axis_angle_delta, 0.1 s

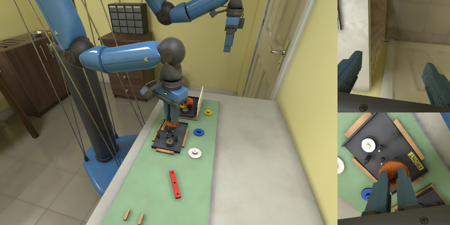R 477 -213 933, 0 0 -100, -92 40 0, 15. L 595 226 1061, 0 0 -100, 0 100 0, 94. Base. Camera 643 -655 1312, -30 74 -60, 93 36 -2

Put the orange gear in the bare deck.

right position: 0.1 1.9 0.1; rotation: 0.00 0.01 -1.00 1.5; gripper: 0.8
left position: 0.0 0.0 0.0
base: 0.0 0.0 0.0
